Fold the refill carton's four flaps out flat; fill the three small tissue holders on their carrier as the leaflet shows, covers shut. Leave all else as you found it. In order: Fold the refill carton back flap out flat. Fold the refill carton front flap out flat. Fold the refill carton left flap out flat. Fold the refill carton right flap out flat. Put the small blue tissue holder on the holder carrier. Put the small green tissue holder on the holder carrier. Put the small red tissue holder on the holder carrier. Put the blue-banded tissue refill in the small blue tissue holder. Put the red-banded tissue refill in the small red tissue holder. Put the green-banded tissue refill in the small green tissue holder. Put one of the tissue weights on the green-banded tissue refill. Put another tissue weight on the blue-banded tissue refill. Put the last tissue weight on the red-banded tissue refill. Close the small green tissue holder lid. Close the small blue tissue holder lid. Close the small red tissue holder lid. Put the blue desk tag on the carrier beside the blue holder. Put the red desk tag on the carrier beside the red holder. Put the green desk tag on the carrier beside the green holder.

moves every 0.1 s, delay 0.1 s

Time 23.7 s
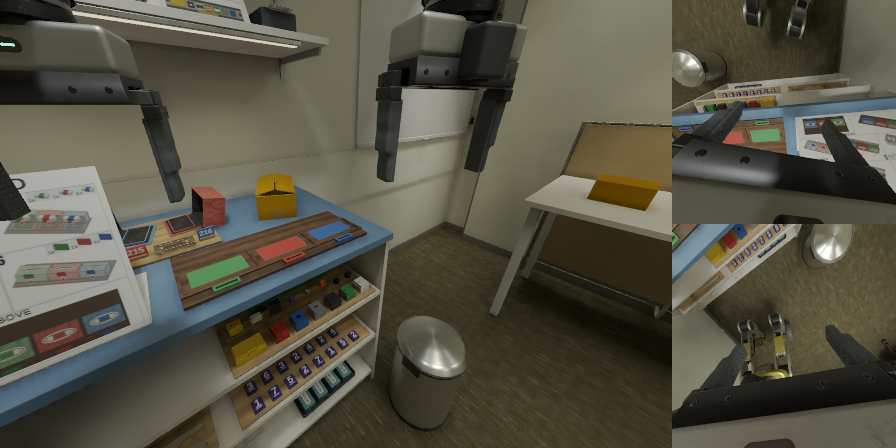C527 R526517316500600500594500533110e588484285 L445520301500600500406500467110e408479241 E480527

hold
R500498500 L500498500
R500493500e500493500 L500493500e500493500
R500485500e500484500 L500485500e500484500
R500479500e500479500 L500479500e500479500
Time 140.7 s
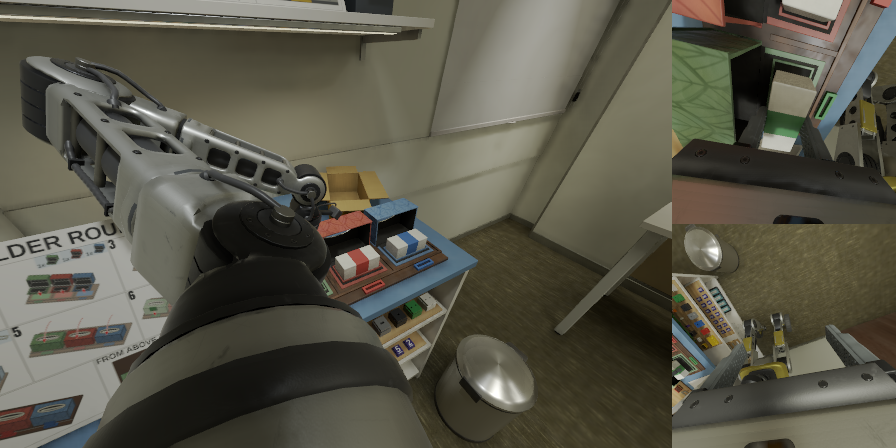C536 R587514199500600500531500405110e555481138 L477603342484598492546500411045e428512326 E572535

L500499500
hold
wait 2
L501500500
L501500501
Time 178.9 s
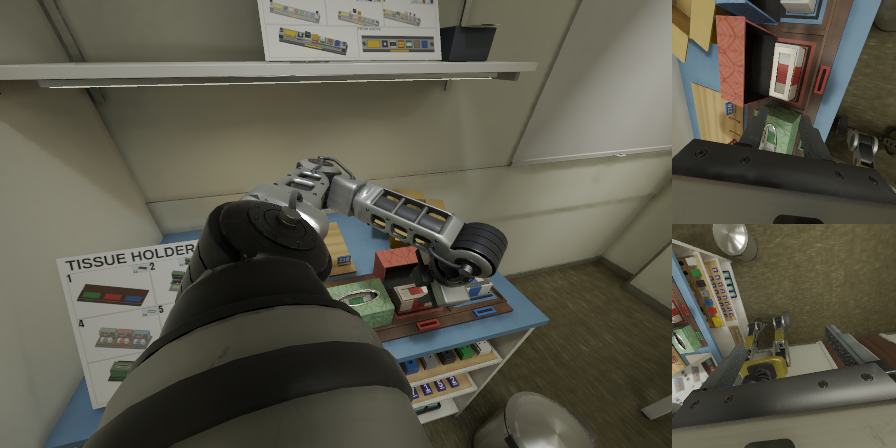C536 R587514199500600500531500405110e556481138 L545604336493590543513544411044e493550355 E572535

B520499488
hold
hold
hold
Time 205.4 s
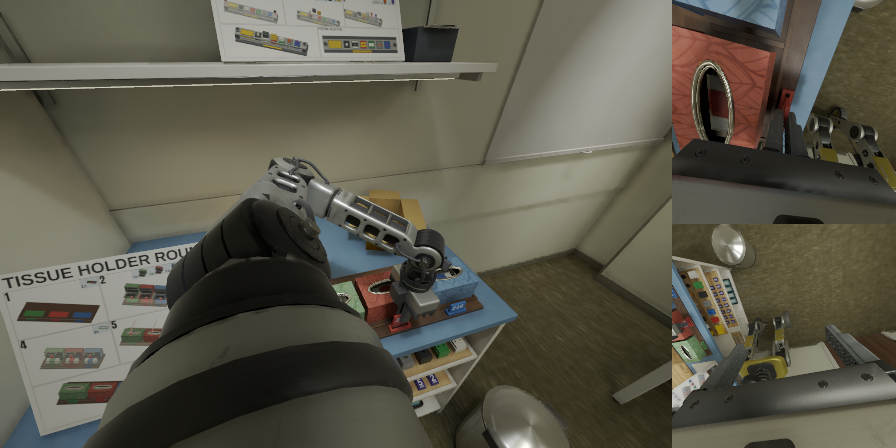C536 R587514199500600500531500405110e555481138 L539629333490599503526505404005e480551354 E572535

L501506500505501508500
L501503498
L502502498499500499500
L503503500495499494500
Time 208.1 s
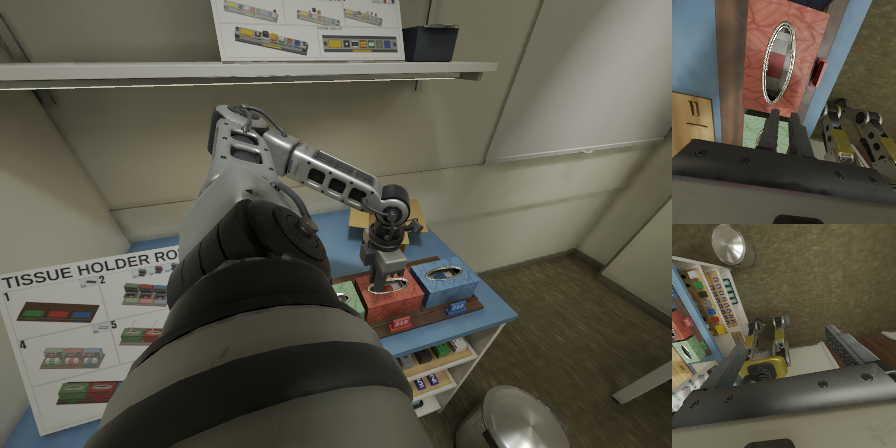C536 R587514199500600500531500405110e555481138 L518610346494600499527500404017e455521350 E572535

L451500528499500504500e478474483
L451500527499500504500
L452500528499500504500
L452500528499500505503
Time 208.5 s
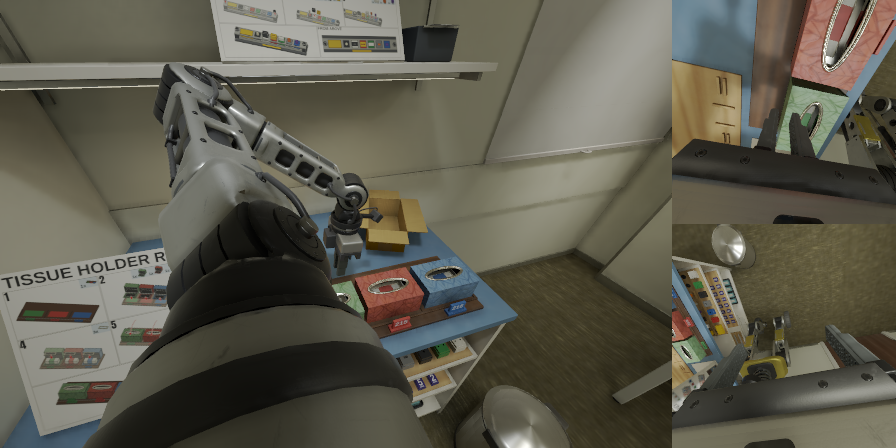C536 R587514199500600500531500405110e555481138 L496610358489599497527500404017e447511343 E572535

L452499527499501505500
L451499526499501504500
L449500524499500504500
L448500520499500504500e491496491
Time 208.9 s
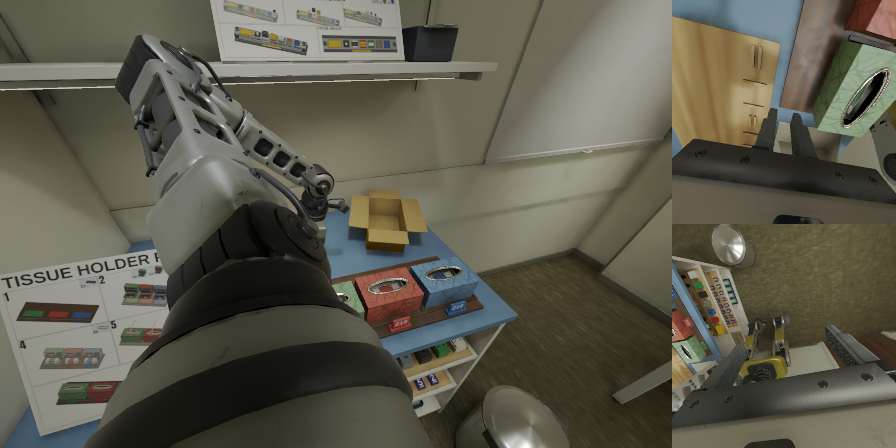C536 R587514199500600500531500405110e555481138 L475610370483598495526500403020e443506338 E572535

L446500514499500505500e490497491
L445499508499500506503e491496491
L444501502499501506500
L444503497499501506500
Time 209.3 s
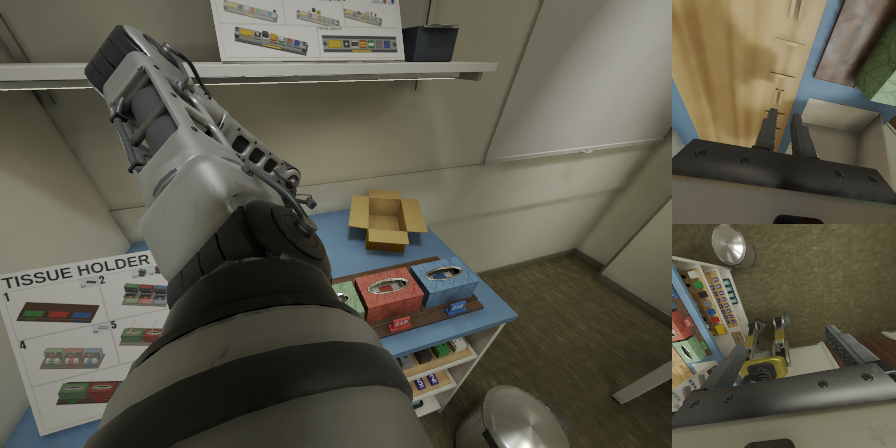C536 R587514199500600500531500405110e555481138 L451610375475597493526500403023e439505335 E572535

L445507492499500506500
L447512489499500505500
L450517485499500505500e494507498
L452521482499500505500e494510500
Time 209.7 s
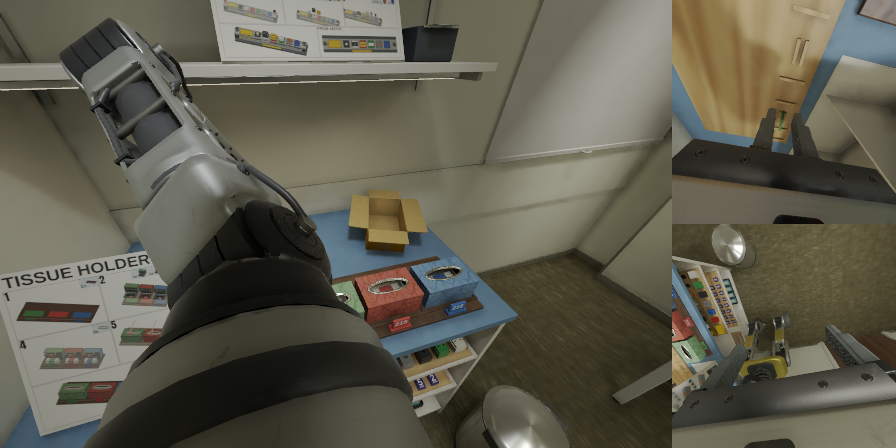C536 R587514199500600500531500405110e555481138 L427614372468594492526500403023e437505333 E572535

L454523480498501505500e496512503
L458522481498501505500e498513505
L474513488e499509503
L491504496e500503501
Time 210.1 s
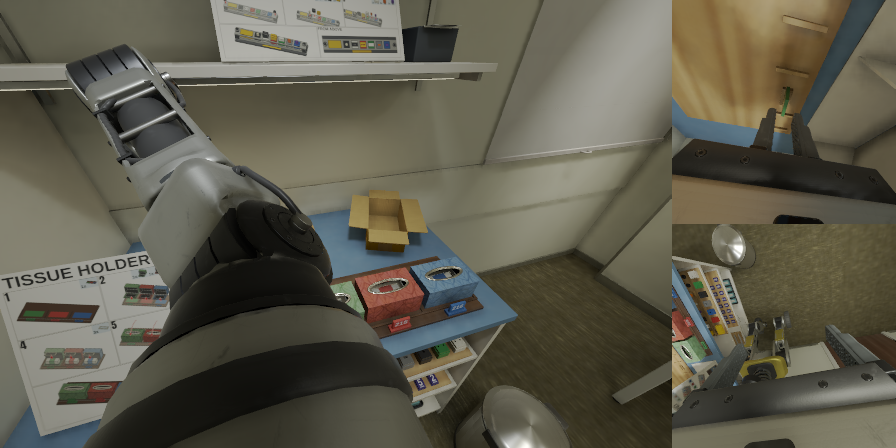C536 R587514199500600500531500405110e555481138 L408623364461592490525500403023e436511334 E572535

hold
hold
L500509500500497501500
L499518500500496501500
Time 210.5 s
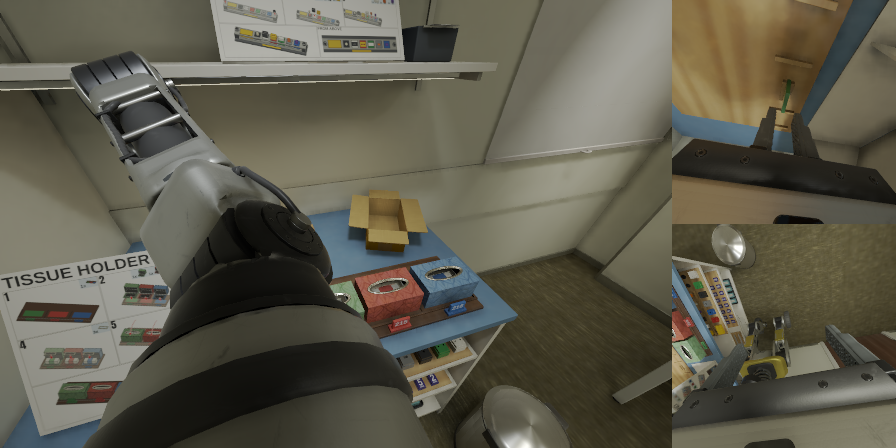C536 R587514199500600500531500405110e555481138 L407624363461591490525500403023e436512335 E572535

L500523501501497501500
L500522500
L500514500500500500500
hold
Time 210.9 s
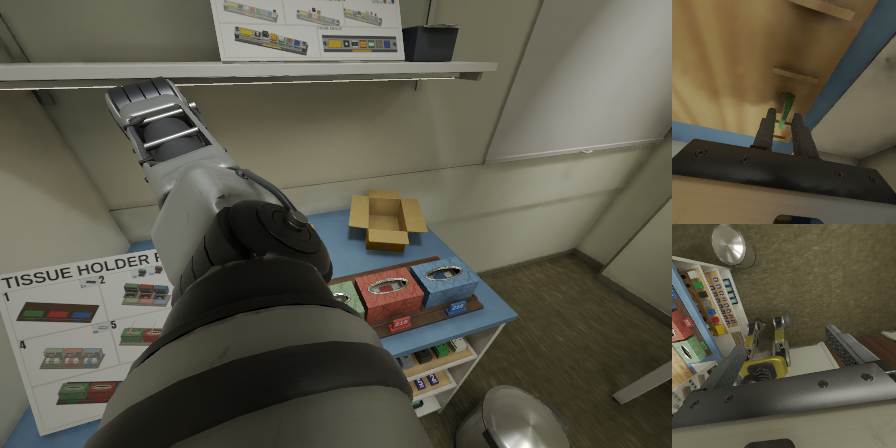C536 R587514199500600500531500405110e555481138 L407633363460591489529501404023e439519339 E572535

hold
L500499500500500500477
hold
L500500500
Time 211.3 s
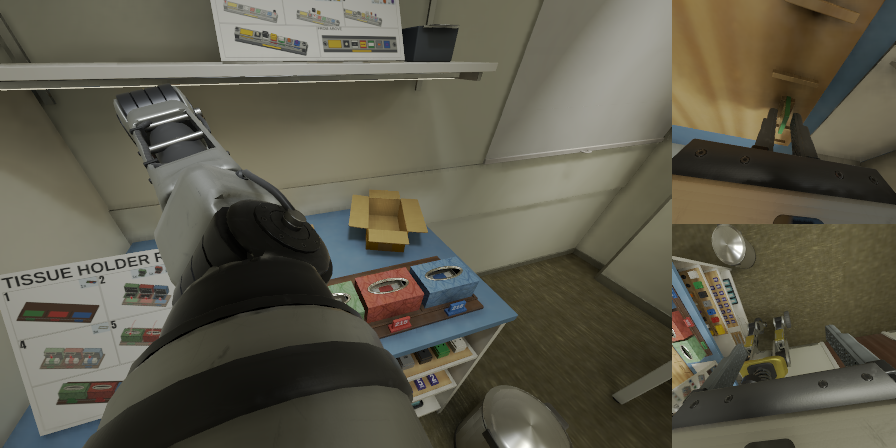C536 R587514199500600500531500405110e555481138 L407633364460591488529501404005e439519339 E572535

hold
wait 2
L500493500
L500486500
L500483500e493487490
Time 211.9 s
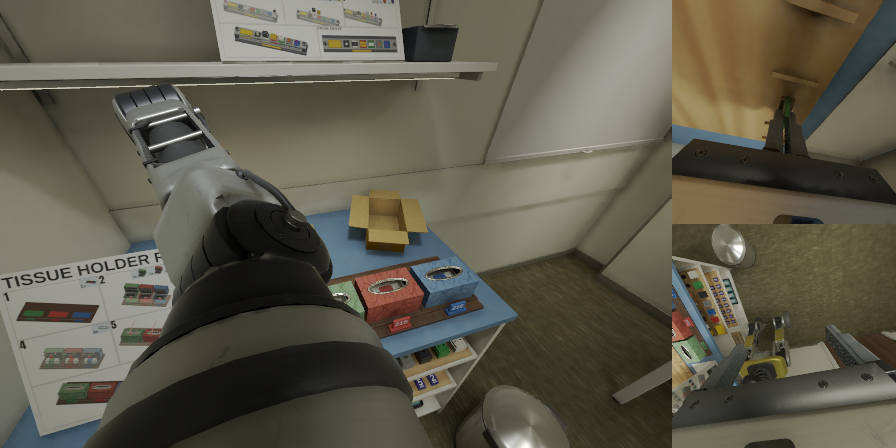C536 R587514199500600500531500405110e555481138 L407631363460591489529501404005e438516338 E572535

L503482502
L515479512
L528476523
L535475528
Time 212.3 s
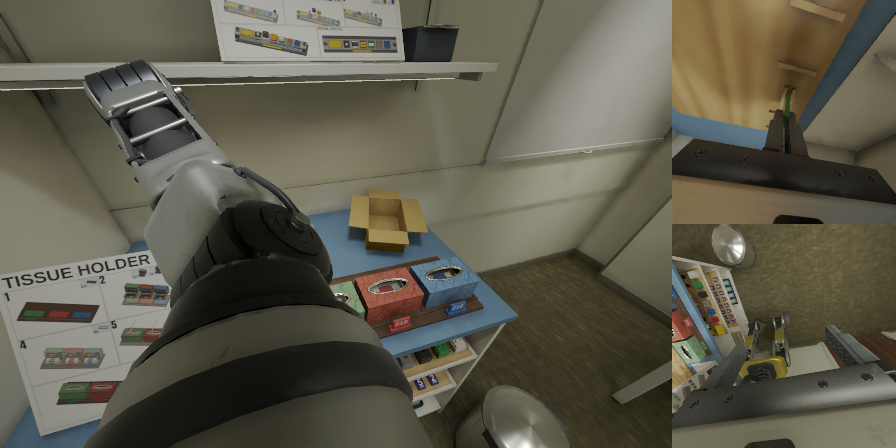C536 R587514199500600500531500405110e555481138 L412623367460591489529501404005e438510336 E572535

L535474529
L535475529e505498503
L537476527
L542482521
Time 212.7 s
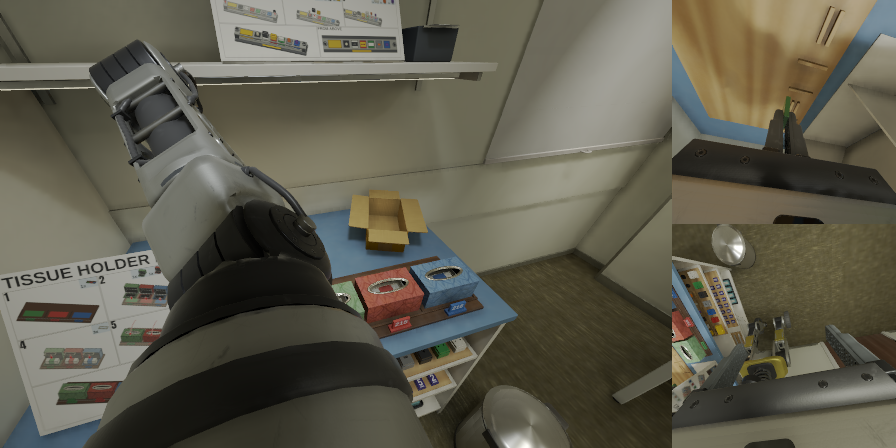C536 R587514199500600500531500405110e555481138 L427611380460591489529501404005e441508338 E572535

L546488511500501500500
L549495498
L547499485
L542500473
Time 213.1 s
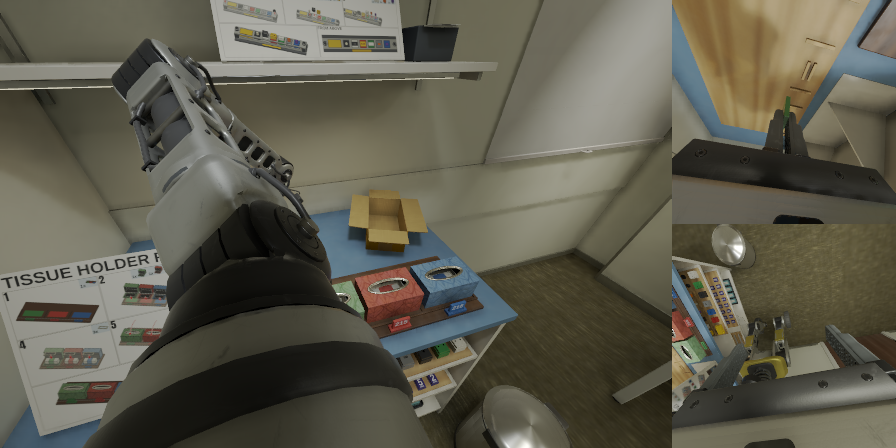C536 R587514199500600500531500405110e555481138 L447607382460591489528501404005e445508340 E572535

L537500465e499496498
L534500461e499497498
L533500460e502498500
L533500459e503501502
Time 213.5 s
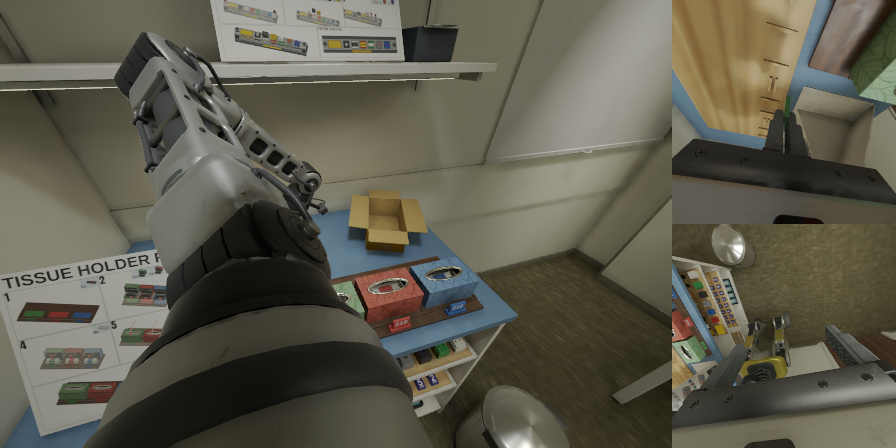C536 R587514199500600500531500405110e555481138 L464607367460591489528501404005e445506340 E572535

L533500459e503504504
L534501460
L533501460
L533500460
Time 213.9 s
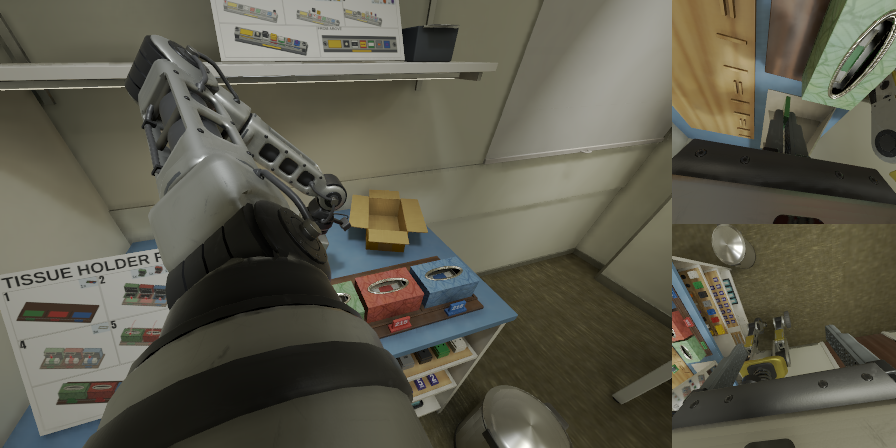C536 R587514199500600500531500405110e555481138 L478607349460591489528501404005e448509343 E572535

L534500460
L534501459
L532504461
L527517467
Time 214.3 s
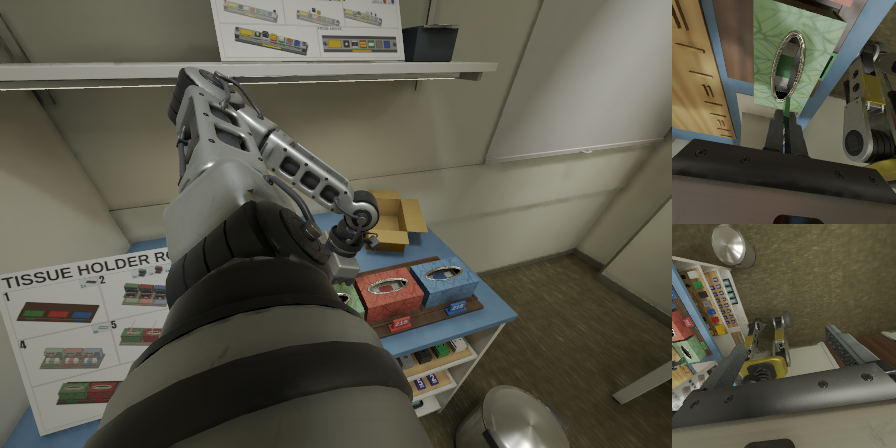C536 R587514199500600500531500405110e555481138 L493607331460591489528501404005e456521350 E572535

L521532475
L511543486
L503546495
L500530499500501499500
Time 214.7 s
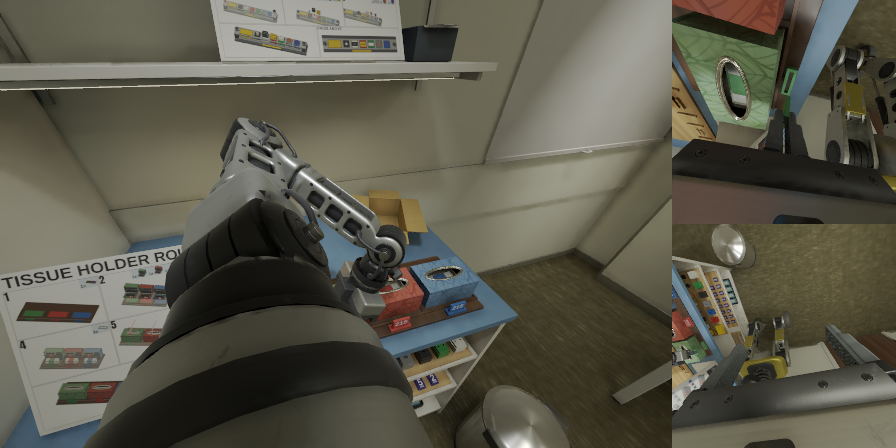C536 R587514199500600500531500405110e555481138 L500622322460591489528501404005e465538354 E572535

hold
L500500501
hold
hold
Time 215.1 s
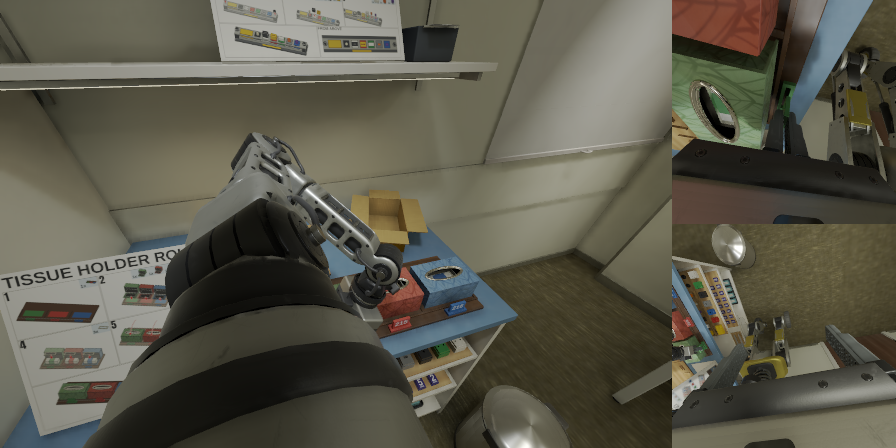C536 R587514199500600500531500405110e555481138 L500627322460591489527500404005e466539354 E572535

hold
L501504500505499496500
L501508501510499491500
L500508500510500492500
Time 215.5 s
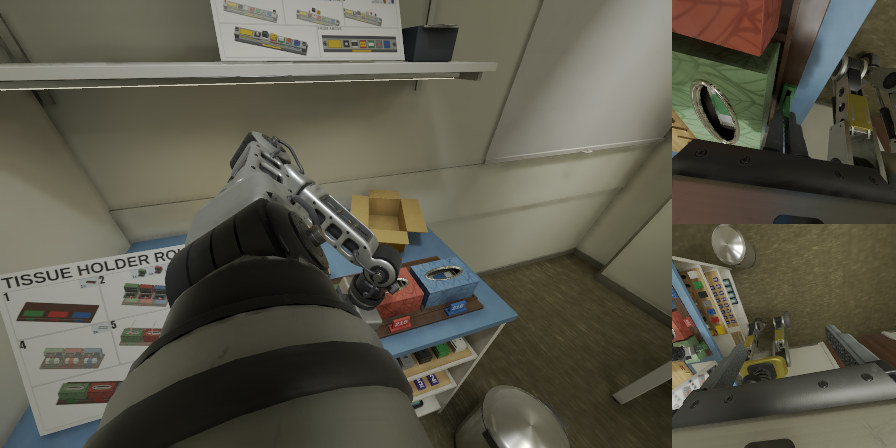C536 R587514199500600500531500405110e555481138 L500628322466594496528506404005e465538354 E572535

L500506499508500496500
L500504498504500498500
L500502497499500499500
L498502499493500502500
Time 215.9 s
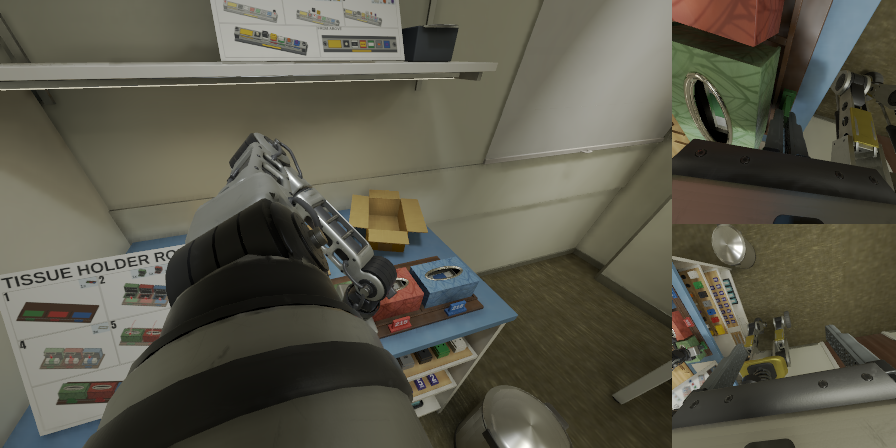C536 R587514199500600500531500405110e555481138 L500630321470596502528511405005e465539354 E572535

L498503500489501505500
L500504501490501506500
L502504501494500507500
L501503501497500505500
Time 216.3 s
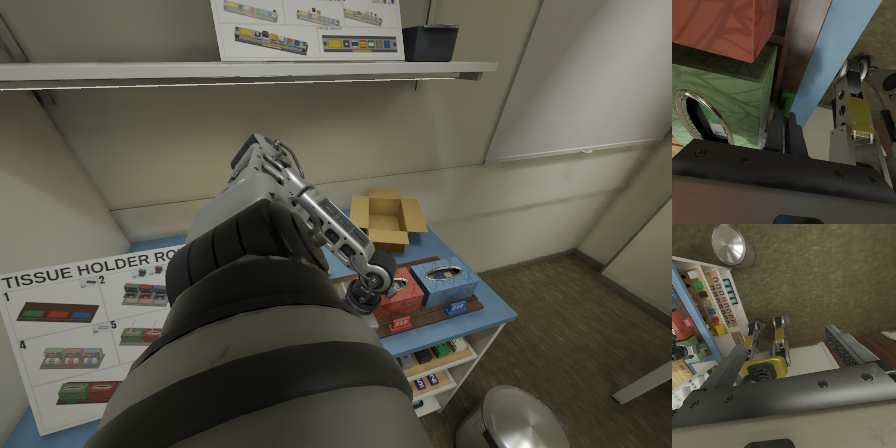C536 R587514199500600500531500405110e555481138 L500632322462592490527500404005e467541354 E572535

hold
hold
hold
L500500500500500500510
L500500500500500500509
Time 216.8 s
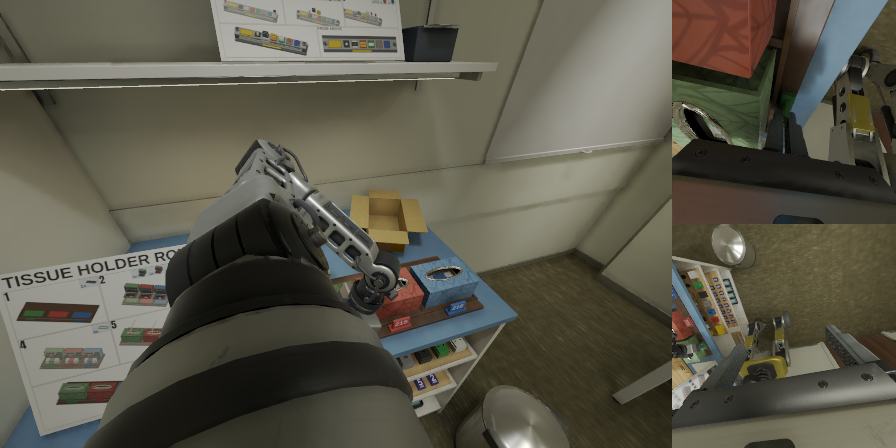C536 R587514199500600500531500405110e555481138 L500632322461591489527500404005e467542354 E572535

hold
hold
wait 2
L500478501
L500457501
